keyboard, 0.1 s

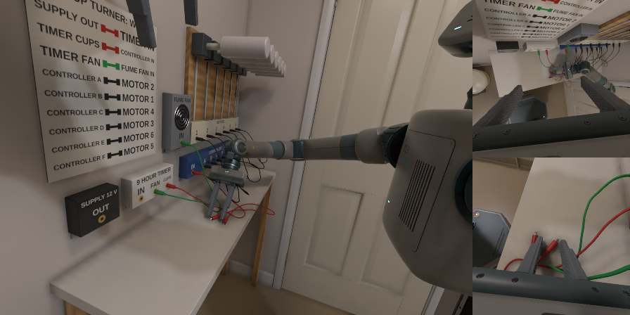R -29 385 666, -18 80 -58, -96 0 30, 38. L -123 -111 414, 0 85 52, 29 -50 81, 128. Base. Camera 403, 3 25 97, 99 -10 0

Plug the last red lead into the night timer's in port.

R> x38
